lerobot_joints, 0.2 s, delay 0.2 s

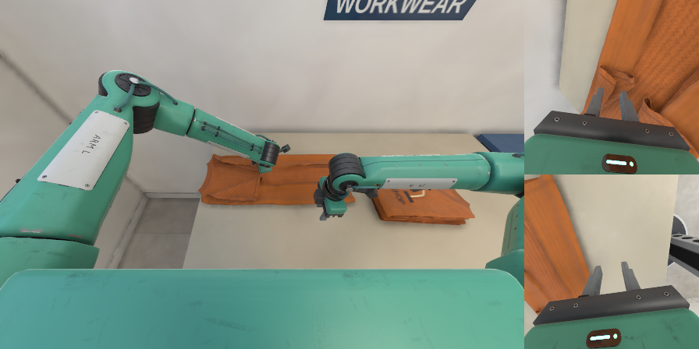R joints 81 53 -101 135 -106 82 -7, 384 -200 132, -1 0 -100, -100 -1 1, 37. L joints 94 6 -126 92 55 -65 28, 648 11 77, 55 15 -82, -79 -21 -57, 31. Torso joints 685. Base. Head 0 53. Camera 130 -2 668, 60 0 -80, 0 -100 0
{"right_j1.pos": 81.1, "right_j2.pos": 53.3, "right_j3.pos": -100.6, "right_j4.pos": 135.2, "right_j5.pos": -106.3, "right_j6.pos": 81.7, "right_j7.pos": -7.0, "right_grip.pos": 33, "left_j1.pos": 94.4, "left_j2.pos": 6.3, "left_j3.pos": -126.1, "left_j4.pos": 91.6, "left_j5.pos": 55.4, "left_j6.pos": -65.4, "left_j7.pos": 27.8, "left_grip.pos": 28, "t1.pos": 685.5, "forward.pos": 0.0, "left.pos": 0.0, "turn_left.pos": 0.0, "pan.pos": 0.0, "tilt.pos": 52.7}

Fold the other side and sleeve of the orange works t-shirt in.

{"right_j1.pos": 81.1, "right_j2.pos": 53.3, "right_j3.pos": -100.6, "right_j4.pos": 135.2, "right_j5.pos": -106.3, "right_j6.pos": 81.7, "right_j7.pos": -7.1, "right_grip.pos": 33, "left_j1.pos": 93.5, "left_j2.pos": 6.5, "left_j3.pos": -127.2, "left_j4.pos": 91.3, "left_j5.pos": 52.8, "left_j6.pos": -64.5, "left_j7.pos": 27.9, "left_grip.pos": 25, "t1.pos": 685.4, "forward.pos": 0.0, "left.pos": -0.2, "turn_left.pos": 0.0, "pan.pos": 0.0, "tilt.pos": 52.6}
